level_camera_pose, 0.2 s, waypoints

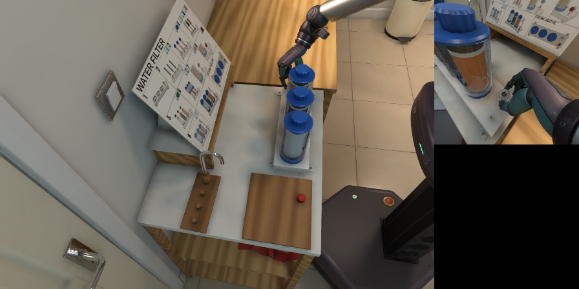R 196 803 803, 10 88 -46, -98 0 -22, 14, tips 15 26 124, 16 67 125, 6 44 68, -10 40 61, -20 39 54. Base. Camera 868, -8 82 57, 100 9 0
R549701451510588454402500478014t500500500i500500500m500500500r500500500l500500500 B500500500

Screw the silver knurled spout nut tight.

R549701450485588455405500532000t501516496i502484495m500500498r500500498l500500498
